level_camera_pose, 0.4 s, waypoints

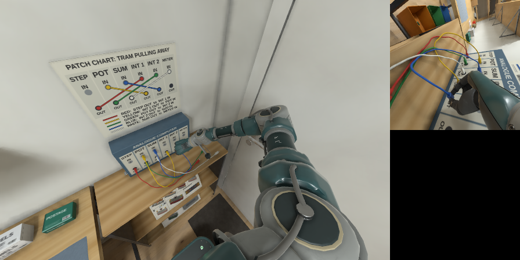R -93 664 474, -31 81 50, -84 1 -54, 0, tips 14 36 124, 19 57 125, 7 45 63, -10 43 56, -22 42 51. Base. Camera 736, 0 71 70, 100 0 0
R477666368469581550416501446000t500500500i500500500m500500500r500500500l500500500 B500500500

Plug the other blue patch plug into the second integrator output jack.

R476667370466581548419501442000t504507498i498493497m500500499
